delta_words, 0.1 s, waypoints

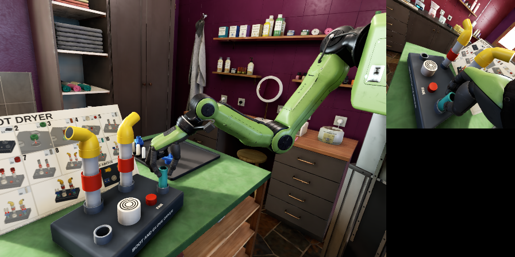R -66 306 545, -2 100 -1, -98 -3 -21, 16, tips 15 29 124, 24 58 124, 6 62 124, -10 43 55. Base. Camera 431, 2 30 96, 100 -7 0

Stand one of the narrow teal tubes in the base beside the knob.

R right 2 down 15 tipaway 0 close 14t502530488i497488495m500485493r500499500 B500500499
